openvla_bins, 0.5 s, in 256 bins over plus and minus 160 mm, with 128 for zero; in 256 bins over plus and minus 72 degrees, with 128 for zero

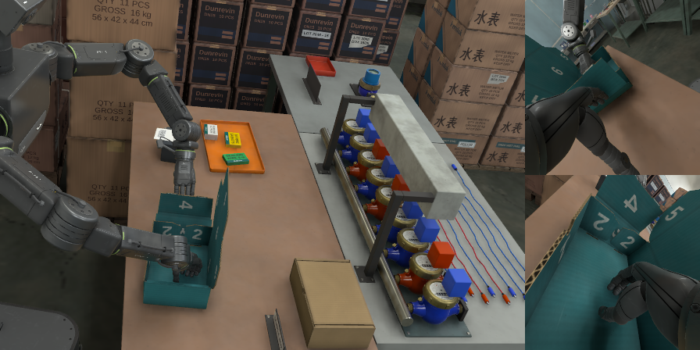R -225 279 1684, -17 81 56, 35 -48 80, 29, tips 14 19 104, 18 61 105, 3 60 105, -10 61 103, -23 63 92. L -260 67 1868, -18 81 55, -13 -58 80, 81, tips 13 26 94, 17 -101 97, 3 -100 99, -10 -103 94, -23 -94 82. Base. Camera 2053, 18 -81 -55

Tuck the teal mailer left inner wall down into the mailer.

128 128 128 128 128 128 90 127 128 128 128 128 128 128 128 128 128 128 128 128 128 128 133 133 90 128 128 128 255 128 122 131 128 133 131 128 136 132 128 135 132 128 133 131 128 128 128
